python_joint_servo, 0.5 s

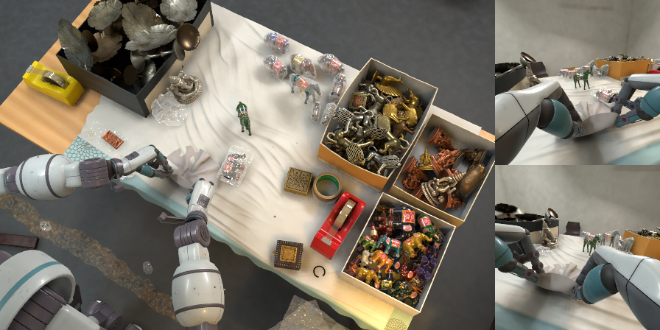R joints 19 54 -25 121 22 -33 61, 590 -209 45, 23 48 -85, 97 -4 24, 0, tips 21 49 154, 25 67 156, 9 56 79. L joints 41 28 -53 118 -1 -55 73, 595 -96 59, 19 -51 -84, -97 2 -24, 0, tips 21 -48 155, 25 -66 155, 9 -56 79. Torso joints 480. Camera 199 -725 1680, 31 23 -92, 52 -86 -4
right.servo_j([0.337, 0.940, -0.443, 2.116, 0.383, -0.579, 1.065])
right.gripper.move(0.000)
right.move_thumb(0.021, 0.049, 0.154)
right.move_index(0.025, 0.067, 0.156)
right.move_middle(0.009, 0.056, 0.079)
left.servo_j([0.714, 0.485, -0.931, 2.068, -0.010, -0.963, 1.271])
left.gripper.move(0.000)
left.move_thumb(0.021, -0.048, 0.155)
left.move_index(0.025, -0.066, 0.155)
left.move_middle(0.009, -0.056, 0.079)
torso.move(0.480)

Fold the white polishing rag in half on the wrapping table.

right.servo_j([0.507, 0.889, -0.495, 2.060, 0.422, -0.757, 1.058])
right.move_thumb(0.022, 0.060, 0.151)
right.move_index(0.027, 0.056, 0.153)
right.move_middle(0.009, 0.056, 0.080)
left.servo_j([0.913, 0.465, -0.946, 1.921, 0.325, -0.988, 1.163])
left.move_thumb(0.023, -0.069, 0.148)
left.move_index(0.028, -0.049, 0.150)
torso.move(0.479)
